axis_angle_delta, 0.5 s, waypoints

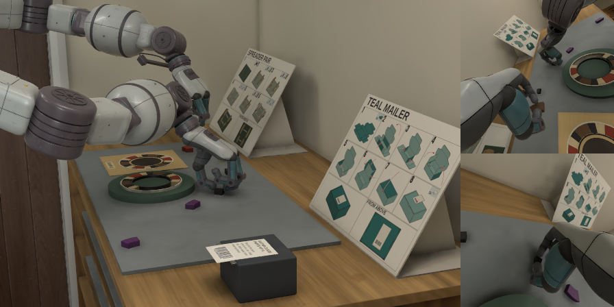R 785 50 908, 0 0 -100, 90 -44 0, 7, tips 24 37 133, 27 75 136, 9 55 92. L 740 314 1011, -1 1 -100, -61 79 1, 7, tips 25 -37 133, 27 -74 136, 9 -55 81. Base. Camera 610 -1756 1506, 11 96 -27, 99 -12 -2

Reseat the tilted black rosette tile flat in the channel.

right position: -0.1 0.0 1.8; rotation: -0.34 -0.94 -0.03 0.5; gripper: 0.0; thumb: 0.0 0.4 -0.2; index: 0.0 -0.3 -0.2; middle: 0.0 -0.1 -0.7
left position: 0.0 0.0 0.0; rotation: 0.80 0.60 0.02 0.8; gripper: 0.0; thumb: 0.0 -0.3 -0.1; index: 0.0 0.3 -0.2; middle: 0.0 0.0 0.0
base: 0.0 0.0 0.0
